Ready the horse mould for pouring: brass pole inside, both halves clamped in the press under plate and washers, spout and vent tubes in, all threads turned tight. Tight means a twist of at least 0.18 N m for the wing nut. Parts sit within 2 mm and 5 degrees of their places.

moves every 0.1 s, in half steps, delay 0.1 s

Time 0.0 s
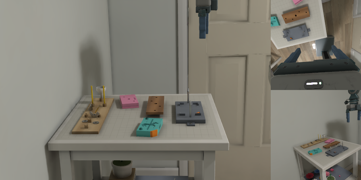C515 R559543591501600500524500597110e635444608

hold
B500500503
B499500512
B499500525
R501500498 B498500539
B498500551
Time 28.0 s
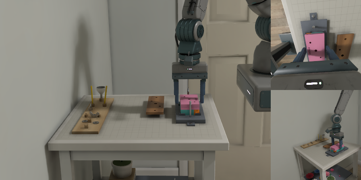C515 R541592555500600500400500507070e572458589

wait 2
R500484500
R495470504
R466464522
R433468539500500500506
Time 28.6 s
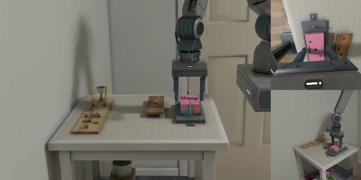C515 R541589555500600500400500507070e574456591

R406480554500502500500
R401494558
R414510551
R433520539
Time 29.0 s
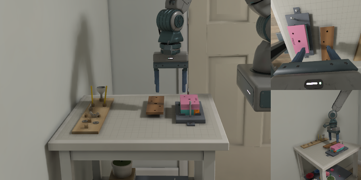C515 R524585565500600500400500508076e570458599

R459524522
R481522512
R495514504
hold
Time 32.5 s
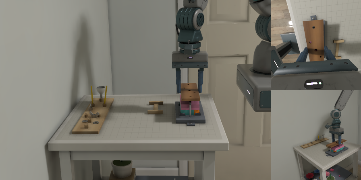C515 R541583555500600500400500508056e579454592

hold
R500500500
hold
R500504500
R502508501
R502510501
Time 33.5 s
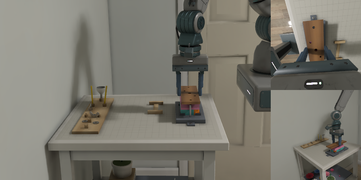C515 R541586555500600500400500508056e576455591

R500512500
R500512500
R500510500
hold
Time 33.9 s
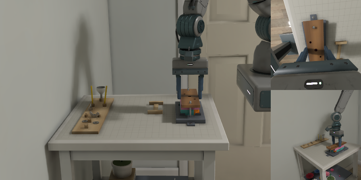C515 R541589555500600500400500508056e575456590

R500500500
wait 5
R500500500500500500513
hold
hold
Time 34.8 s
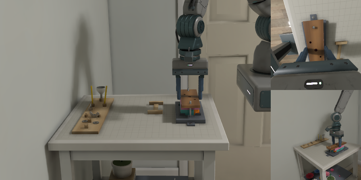C515 R541589555500600500400500508069e575456590

hold
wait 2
R497484501500498500500
R488472497500496500500
R452468488500492500500
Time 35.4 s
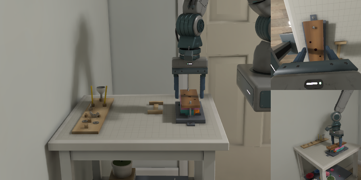C515 R541586554500600500400500507069e576455591

R413476474500484500460
R385486467500476500500
R372494464500470500500
R368502464500468500500
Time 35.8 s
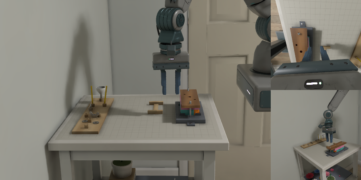C515 R523582549500600500400500494029e569459592

R366508463500466500500
R367514461499464502500
R369516462499464502500
R372522462499466502500
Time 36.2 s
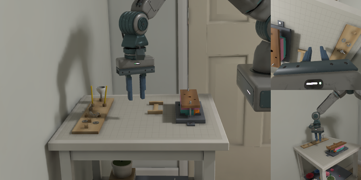C515 R492585541501600500406501467029e548480590

R378524463501470503500
R397528470501478503500
R419528476499484502500
R449526484499490502500
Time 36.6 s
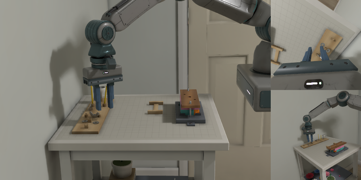C515 R472590535501600500412501452029e539496584

R473522491
R491512495501498503500
hold
R500500500
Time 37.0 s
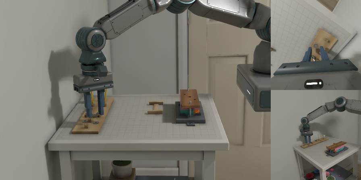C515 R466593533500600500414500449029e536507580

R502500501500500500500
hold
R500504500500494500500
R498508499500490500500
R497510501500488500500
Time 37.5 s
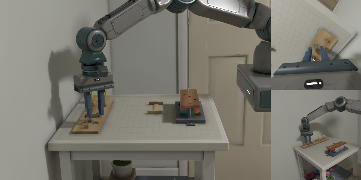C515 R467594533500600500415500448029e536506580

R500510500500488500500
R500510500
R500510500
R500510500
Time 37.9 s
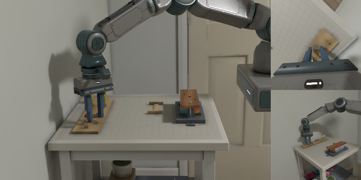C515 R466596533500600500419500442029e535508580

R500508500
R500510500
R500510500
R500510500
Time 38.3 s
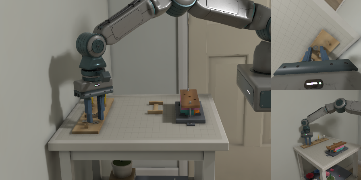C515 R466598533500600500419500442029e535509580

R500508500
hold
hold
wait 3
R499500502500500500471
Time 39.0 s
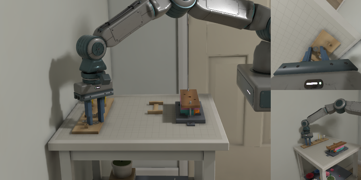C515 R466599533500600500419500442029e535510580

hold
hold
R500500500
hold
hold
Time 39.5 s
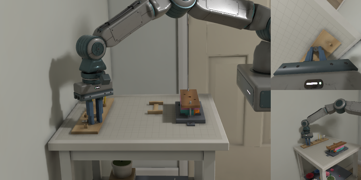C515 R466599533500600500419500442018e535510580

R506488501
R516476500
R548464501
R584462503
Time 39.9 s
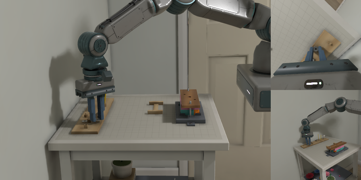C515 R469596533500600500419500442018e535507581

R611460505
R623462508
R629466506
R630468507
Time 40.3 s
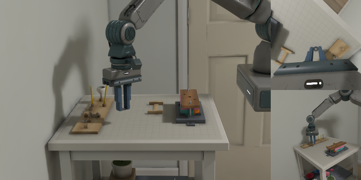C515 R491588534499600500419499442018e544486587

R633470506
R631472505
R630478504
R624484503
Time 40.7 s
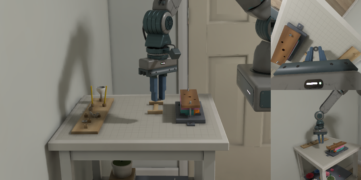C515 R518582536499600500419499442018e559469589

R606494502
R582504502
R547514502
R521518501
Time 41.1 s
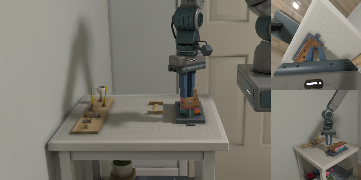C515 R538582536499600500419500442018e570459588

R505512499
hold
R500500500
hold
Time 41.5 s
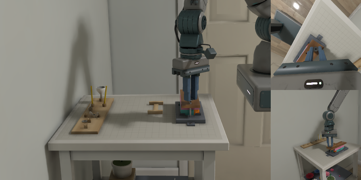C515 R540584536500600500419500442018e570460587

hold
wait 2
R501502503
R501504503
R501508503
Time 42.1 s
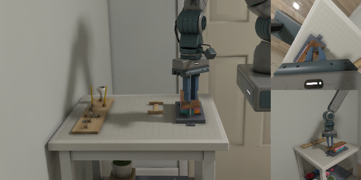C515 R540584537500600500419500442018e570460587

R500510500
R500512500
R502512501
hold
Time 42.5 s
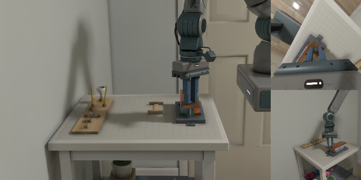C515 R540586537500600500419500442018e569460587

hold
hold
R502500501498500499510
R502500501498500499508
R500500500500500500500
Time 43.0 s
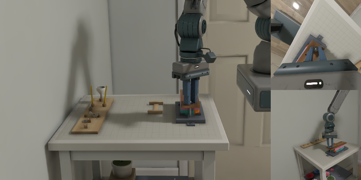C515 R540587537500600500419500442028e569461587

hold
hold
hold
R497484501500502500500
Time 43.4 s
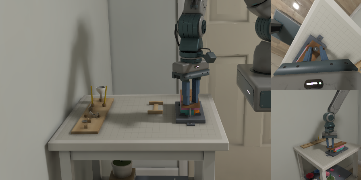C515 R540587537500600500419500442026e569461587

R488470500500510500500
R451468501500532500500
R408476502500556500503
R381488502498580499500
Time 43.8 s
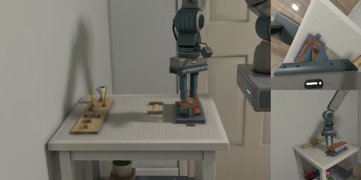C515 R536582537499600500413499450026e570460588

R376498501498596499500
R381504502500604500500
R385508502500606500500
R391510501499606502500
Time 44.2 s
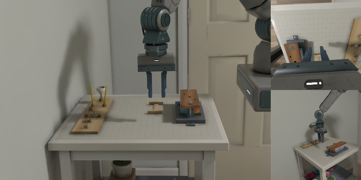C515 R511581537500600500401500512029e561467584

R392510502499606502500
R392514502499604502500
R390516502499604502500
R383522501497602501500
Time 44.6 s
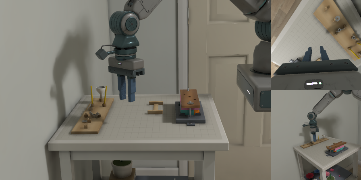C515 R489584537500600500436500577029e553479577

R383526501497596501500
R396530499500578500500
R417528500500558500500
R447526499499536502500
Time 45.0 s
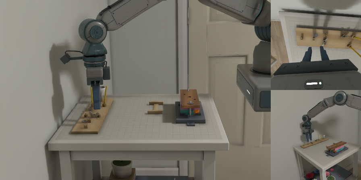C515 R465589538501600500498500600029e542500570

R471522502499520502500
R488512500
hold
hold
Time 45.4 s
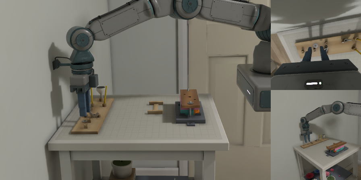C515 R458594538501600500516500599029e537513569

hold
R500500500
R497504501
R497508501
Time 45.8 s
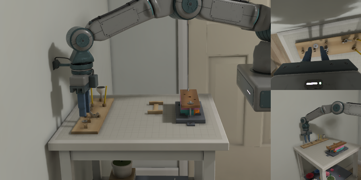C515 R458594538500600500516500599029e537513569

R497510501
R500510500
R500508500
R500510500
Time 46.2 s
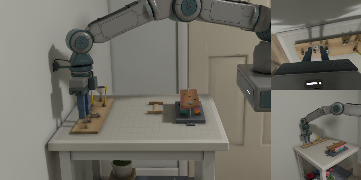C515 R457595538500600500516500599029e537515569

R500510500
R500510500
R500508500
R500510500
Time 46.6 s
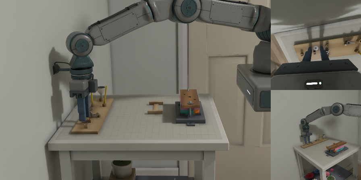C515 R457597538500600500516500599029e537516569

R500510500
R500508500
hold
hold
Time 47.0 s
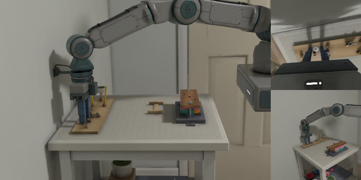C515 R457600538500600500516500599029e536517569

hold
hold
hold
R500500500
R500502500
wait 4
R500500500
R500500500500500500471
hold
hold
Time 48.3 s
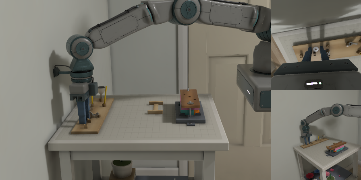C515 R457600538500600500516500599018e536517568

hold
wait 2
R502486501
R509468505
R536452517
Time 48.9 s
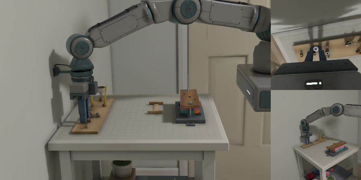C515 R457598538500600500516500599018e536516568

R566450530
R594452541e554356534
R612462547
R623472552
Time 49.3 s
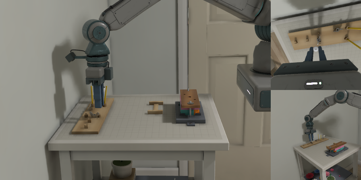C515 R475587545499600500516501599018e547486575

R628478555
R630482556
R631486557
R630490556
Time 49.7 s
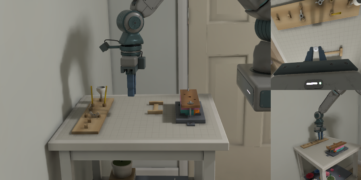C515 R498583555499600500516501599018e559470580

R630492556501502498500
R628496555
R626498554
R612502547
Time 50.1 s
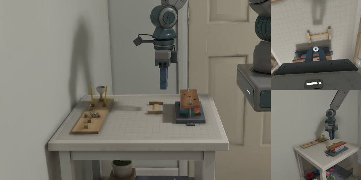C515 R525582566499600500517500599018e576456586

R592504540
R561510527
R533514515
R515512506
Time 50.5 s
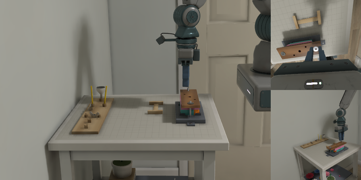C515 R542583573500600500517500599018e587450590

hold
hold
hold
hold
R500502500
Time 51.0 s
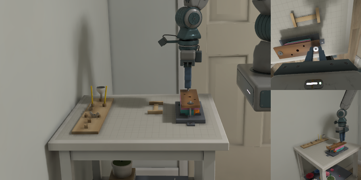C515 R543584573500600500517500599018e586450590

R503504499
R503506499
R502508501
R502512501
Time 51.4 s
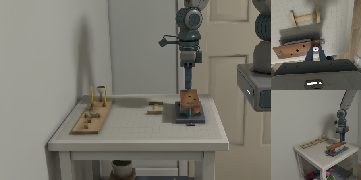C515 R543585573500600500517500599018e586450590

R500512500
R500508500
hold
hold
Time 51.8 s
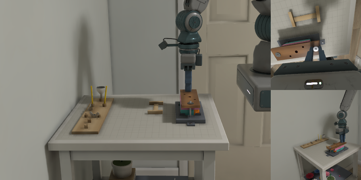C515 R543587573500600500517500599018e584451589

R500500500500500500510
R500500500500500500508
hold
hold
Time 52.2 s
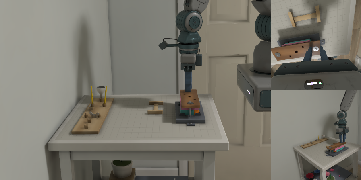C515 R543587573500600500517500599026e584451589

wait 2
R497488501
R488474500
R456468495500498500500
R421470493500496500515
R389474491500494500500
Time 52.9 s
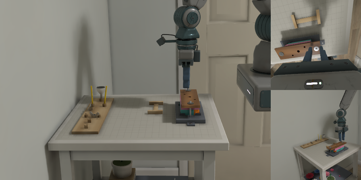C515 R537582573500600500516500599028e584451590

R376474490500494500500
R373478490500492500500
R372480489500492500500
R372484489499492502500
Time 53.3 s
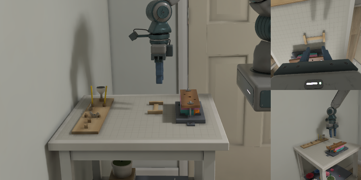C515 R515577571500600500511500599041e575456590

R372486489499490502500
R370490488501490503500
R370494488502492501500
R374500489500492500500
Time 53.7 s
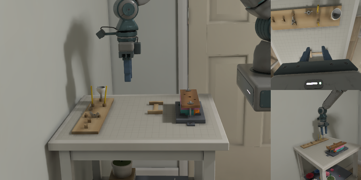C515 R485574568500600500504500600041e556472588

R381508490499494502500
R401518490499496502500
R426524491501496503500
R456526495
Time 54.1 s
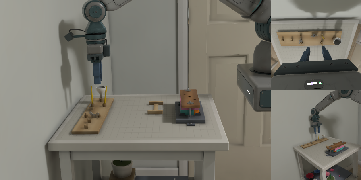C515 R465576567501600500501500600041e544486587

R479522499
R493512500499500502500
hold
hold
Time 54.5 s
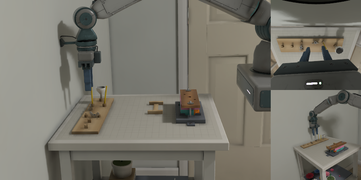C515 R459581566500600500499500600041e540494586

hold
hold
R501510498
R501524498
R501544498
